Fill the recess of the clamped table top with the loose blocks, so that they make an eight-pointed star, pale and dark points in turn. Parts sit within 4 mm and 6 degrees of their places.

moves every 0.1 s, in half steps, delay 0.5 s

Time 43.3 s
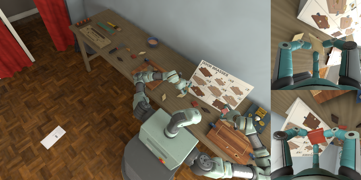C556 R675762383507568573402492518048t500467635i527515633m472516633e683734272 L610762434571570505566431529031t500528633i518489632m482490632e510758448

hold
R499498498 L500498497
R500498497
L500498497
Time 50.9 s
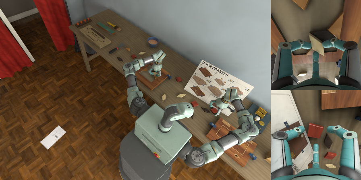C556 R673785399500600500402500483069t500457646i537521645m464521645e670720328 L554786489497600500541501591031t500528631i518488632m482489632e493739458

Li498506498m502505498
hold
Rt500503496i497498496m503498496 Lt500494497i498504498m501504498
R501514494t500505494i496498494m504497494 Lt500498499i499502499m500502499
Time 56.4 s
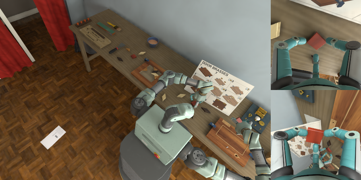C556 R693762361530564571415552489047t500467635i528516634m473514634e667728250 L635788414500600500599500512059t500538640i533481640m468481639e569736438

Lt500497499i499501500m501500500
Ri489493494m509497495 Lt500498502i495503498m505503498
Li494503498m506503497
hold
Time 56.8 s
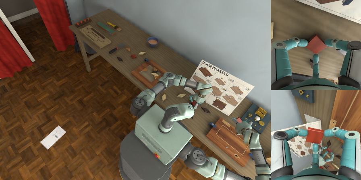C556 R693762361530564571415552489047t500467635i528516634m473514634e667728250 L635792414500600500599500513050t500535636i528484633m472484633e569740437

L497496500t500498500
L497486500t500496499m506503498
L495472503500500497500i494503497m506504497
L490452510504500488500t500495498i493503497m507504497
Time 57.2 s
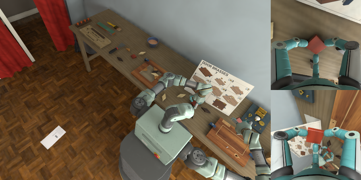C556 R693762361530564571415552489047t500467635i528516634m473514633e667728250 L635792414500600500599500513049t500534637i528484633m473484633e569740437

L478438520504500478500t500494498i492504496m508505496
Ri489493494m508498496 L461426539505500469500m509505496
R496496501 L448422558506500464500t500493498i491504496m510505496
L438418572508500463500e395494563
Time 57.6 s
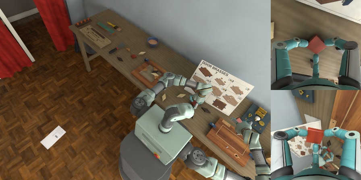C556 R693762362530564570415552489047t500467635i528516634m473515633e667728250 L635791414500600500599500513048t500534637i527485633m473484633e569739438

L433418578507500461500
L429422581507500461500
L429432584507500461500
L429448584508500463500
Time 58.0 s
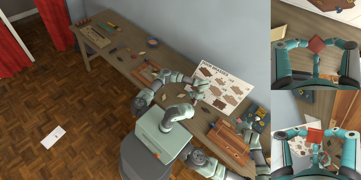C556 R693762361530564571415552489047t500468635i528516634m474515633e667728250 L631779420516599503598484513048t500533637i527485633m472484633e558735446

L429466584508500463500
L428482582508500463500
L429492581507500461500
Rm508498498 L433498578507500461500
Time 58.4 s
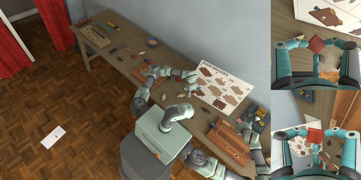C556 R693762362530564571415552489047t500468635i528516634m474515633e667728250 L620766434538592507592461512047t500533637i527485633m472484633e537736456

L440500568505500462500
L453500552506500467500
L468498534505500472500
L483498517505498482500t500493496i492503497
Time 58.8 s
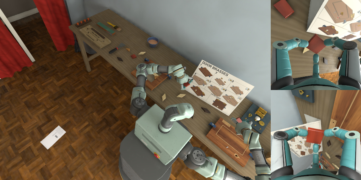C556 R693762362530564571415552489047t500468635i528516634m474515633e667728250 L611762446555583511582444510047t500533637i527485633m472484633e520740459

hold
hold
hold
hold
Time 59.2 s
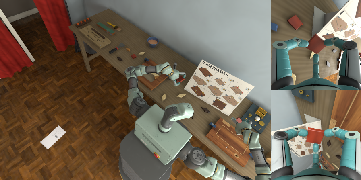C556 R693762362530564571415552489047t500468635i528516634m474515634e667728250 L601762458573567514567426507047t500533637i527485633m472484633e494750456

hold
hold
L500498497
hold
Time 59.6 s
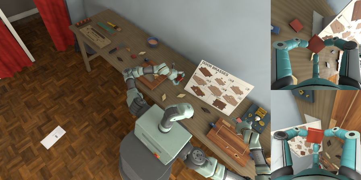C556 R693762362530564570415552489047t500468635i528516634m474515634e667728250 L601762459575564515564424507047t500533637i527484633m473484633e492751456

hold
L499498498
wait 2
B501502501
B501507501
B500516500
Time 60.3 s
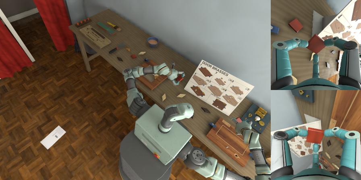C556 R693762362530564570415552489047t500468635i528516634m474515634e667728250 L601762459575564515564424507047t500533637i527484633m473484633e492751456

B500526499
B500536500
L492500506499502498500 B500545500
L495500503 B500553500
B500559500
